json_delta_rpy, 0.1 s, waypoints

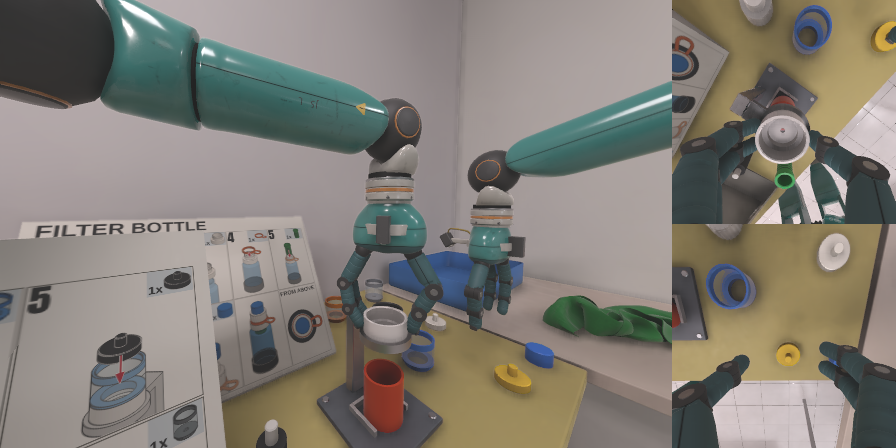R 534 -317 108, 0 1 -100, 52 -85 -1, 76, tips 0 -47 145, 12 46 146, -12 46 147. L 469 -115 143, 0 0 -100, -49 -87 0, 48, tips 0 32 145, 12 -32 147, -12 -33 147. Base. Camera 197 -12 283, 99 -13 -7, -13 -99 0

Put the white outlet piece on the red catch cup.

{"right": {"position": {"x": 8.5, "y": 27.8, "z": 3.3}, "rotation": {"roll": -0.1, "pitch": 0.2, "yaw": 0.0}, "grip": 0.44, "thumb": {"thumb_x": 0.0, "thumb_y": 8.0, "thumb_z": -0.5}, "index": {"index_x": 0.0, "index_y": -7.5, "index_z": 0.5}, "middle": {"middle_x": 0.0, "middle_y": -7.5, "middle_z": 0.5}}, "left": {"position": {"x": -1.0, "y": 0.1, "z": 0.3}, "rotation": {"roll": -0.2, "pitch": -0.2, "yaw": -0.2}, "grip": 0.43, "thumb": {"thumb_x": 0.0, "thumb_y": 3.7, "thumb_z": 0.1}, "index": {"index_x": 0.0, "index_y": -3.8, "index_z": 0.1}, "middle": {"middle_x": 0.0, "middle_y": -3.8, "middle_z": 0.1}}, "base": {"forward": -0.4, "left": 0.2, "turn_left": 0.0}}
